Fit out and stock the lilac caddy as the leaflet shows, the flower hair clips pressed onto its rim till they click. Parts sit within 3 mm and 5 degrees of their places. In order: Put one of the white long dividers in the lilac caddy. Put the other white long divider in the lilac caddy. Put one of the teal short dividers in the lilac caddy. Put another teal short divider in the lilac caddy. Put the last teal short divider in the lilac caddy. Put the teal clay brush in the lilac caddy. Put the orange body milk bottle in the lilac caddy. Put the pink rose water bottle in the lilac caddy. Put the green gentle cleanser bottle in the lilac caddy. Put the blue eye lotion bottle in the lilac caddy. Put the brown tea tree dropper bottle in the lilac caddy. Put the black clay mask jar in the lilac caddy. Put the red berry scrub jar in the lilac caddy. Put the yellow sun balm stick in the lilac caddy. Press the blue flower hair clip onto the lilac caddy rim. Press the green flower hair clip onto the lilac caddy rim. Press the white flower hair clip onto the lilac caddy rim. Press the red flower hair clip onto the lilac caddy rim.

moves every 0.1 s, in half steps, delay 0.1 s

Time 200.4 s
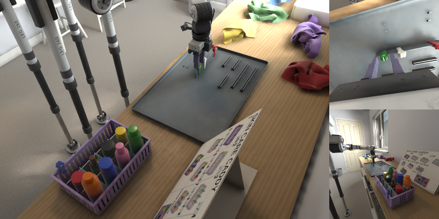C546 R529680482499600500556500583034e501617567

R500508500
hold
hold
R500500500500500500466
hold
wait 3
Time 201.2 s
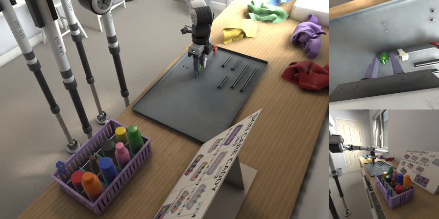C546 R529682482499600500556500583023e501618567

hold
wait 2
R500494500
R500482500
R500468500
R500454500
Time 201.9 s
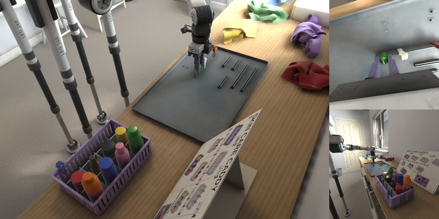C546 R529680482500600500556500583021e501616567

R487446489
R467442468
R442450443
R421462420
R406474410
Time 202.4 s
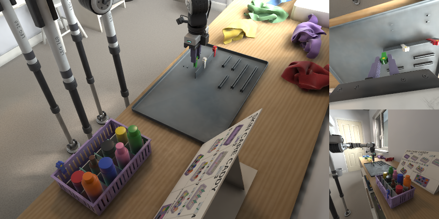C546 R521667473500600500556500583021e506608560

R401482405
R401488405e546494400
R403490404
R401490405500502500500
R401490405
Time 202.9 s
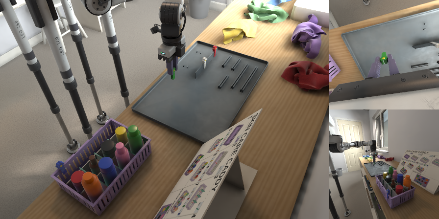C546 R496662449500600500556500583021e518604532

R401490404
R403490404
R403490404
R403492404
R402490403
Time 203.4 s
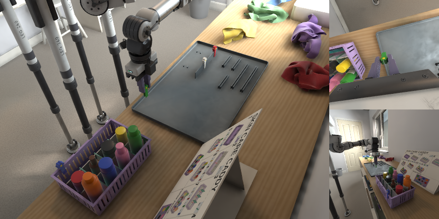C546 R471660423500600501557499582021e518600495

R402490403498502501500
R401490405
R403492404
R402492403
R402494403
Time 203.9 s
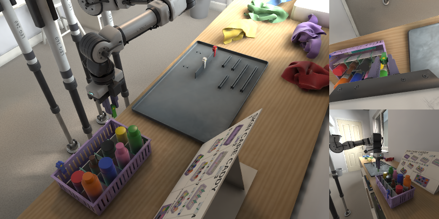C546 R445657398500600501557499582021e504598461

R406500405
R411508411
R430522429
R458534455
R481534478
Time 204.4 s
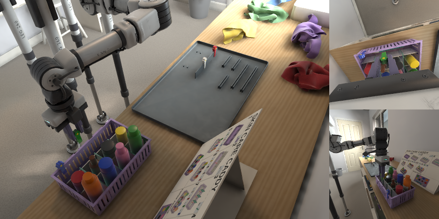C546 R423660377500600501557499582021e485601440

hold
R501506497
hold
hold
R503500501
hold
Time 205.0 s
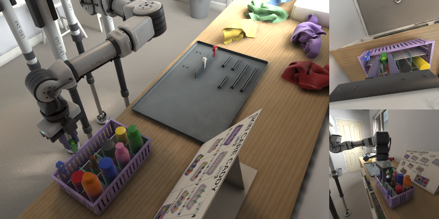C546 R422663375500600500557500582021e484602440

R502504499
R502508499
R502508499
R500504500497500499500
R500504500
